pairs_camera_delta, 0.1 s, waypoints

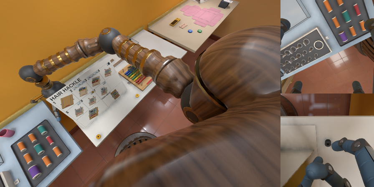R -519 44 754, 0 49 87, -6 -87 49, 103, tips 0 -148 155, 27 0 179, 0 -26 114, -27 0 179. L -724 293 327, 0 48 88, 44 -79 43, 195, tips 0 110 179, 110 0 179, 0 -110 179, -110 0 179. Base. Camera 767, 0 -48 -88

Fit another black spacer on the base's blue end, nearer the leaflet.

R: position x=+0 y=+12 z=+21 rotation rx=+0.1 ry=-0.4 rz=+0.1 grip=-1 thumb thumb_x=+0 thumb_y=-2 thumb_z=-2 index index_x=+0 index_y=+0 index_z=+0 middle middle_x=+0 middle_y=+0 middle_z=+0 ring ring_x=+0 ring_y=+0 ring_z=+1 | L: position x=+0 y=-1 z=-1 rotation rx=-0.3 ry=+0.2 rz=+0.4 | base forward=+0 left=+0 turn_left=+0.0
